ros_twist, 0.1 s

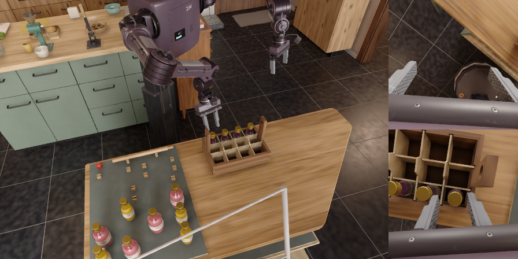R 399 -138 173, 35 -13 -93, -37 -93 -1, 42. L 474 314 282, 17 -1 -99, -3 -100 0, 110. Base. Camera 947 -859 1070, -48 52 -71, 77 64 -5

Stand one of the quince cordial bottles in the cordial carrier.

right_twist: {linear: {x: 0.003, y: -0.004, z: 0.230}, angular: {x: 0.00, y: 0.00, z: 0.00}}
right_gripper: {position: 0.042}
left_twist: {linear: {x: 0.000, y: 0.000, z: 0.000}, angular: {x: 0.00, y: 0.00, z: 0.00}}
left_gripper: {position: 0.110}
cmd_vel: {linear: {x: 0.000, y: 0.000}, angular: {z: 0.00}}
